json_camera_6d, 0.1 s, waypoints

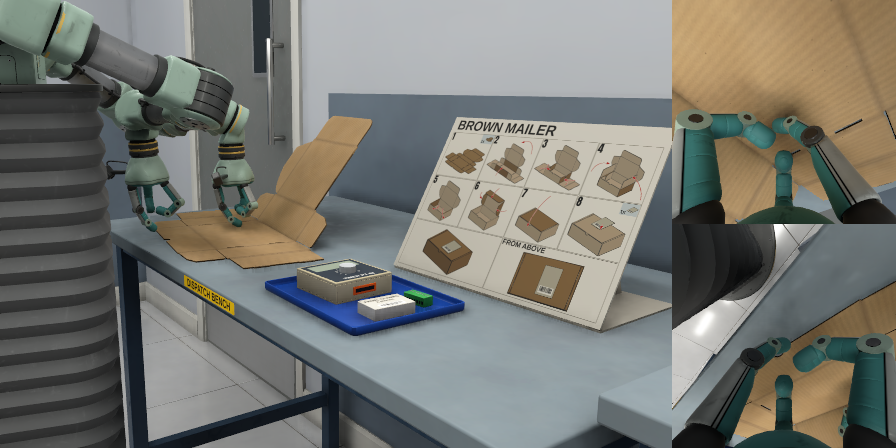R -390 1 1470, 5 97 25, 67 -22 71, 10, tips 0 0 147, 17 10 109, -17 10 108. L -231 -3 1590, 3 98 20, -96 8 -27, 14, tips 0 -7 143, 16 -9 108, -16 -10 108. Base. Camera 1125, 0 -98 -20
{"right": {"position": [-0.390, 0.001, 1.470], "rotation": [-0.741, -0.132, 0.658, 0.669, -0.223, 0.709], "gripper": 0.010, "thumb": [0.000, 0.000, 0.147], "index": [0.017, 0.010, 0.109], "middle": [-0.017, 0.010, 0.108]}, "left": {"position": [-0.231, -0.003, 1.590], "rotation": [0.279, 0.188, -0.942, -0.960, 0.082, -0.268], "gripper": 0.014, "thumb": [0.000, -0.007, 0.143], "index": [0.016, -0.009, 0.108], "middle": [-0.016, -0.010, 0.108]}, "base": [0.000, 0.000, 0.000]}

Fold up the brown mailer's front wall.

{"right": {"position": [-0.382, 0.020, 1.477], "rotation": [-0.742, -0.130, 0.657, 0.668, -0.222, 0.710], "gripper": 0.010, "thumb": [0.000, 0.000, 0.147], "index": [0.016, 0.009, 0.109], "middle": [-0.017, 0.009, 0.108]}, "left": {"position": [-0.237, 0.017, 1.593], "rotation": [0.276, 0.191, -0.942, -0.961, 0.051, -0.271], "gripper": 0.029, "thumb": [0.000, 0.031, 0.157], "index": [0.016, -0.009, 0.109], "middle": [-0.016, -0.009, 0.109]}, "base": [0.000, 0.000, 0.000]}
